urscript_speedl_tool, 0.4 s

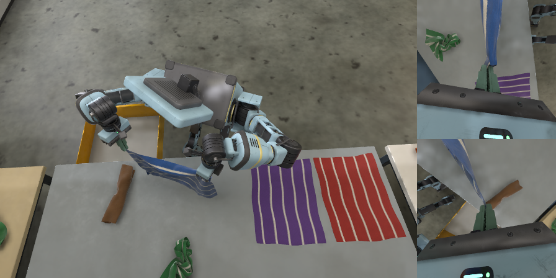R -390 844 393, 3 96 -27, -53 -21 -82, 2. L -46 851 270, -14 98 -11, 50 17 85, 2. Base. Camera 2000, -4 89 45, 100 5 0

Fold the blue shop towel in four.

speedl(in_tool([-0.002, -0.014, 0.001, 0.00, -0.02, -0.42]), a=5) # right
rq_move(255) # right
speedl(in_tool([0.002, 0.011, 0.001, -0.02, 0.00, -0.42]), a=5) # left
rq_move(255) # left
set_base([0.000, 0.000, 0.000])
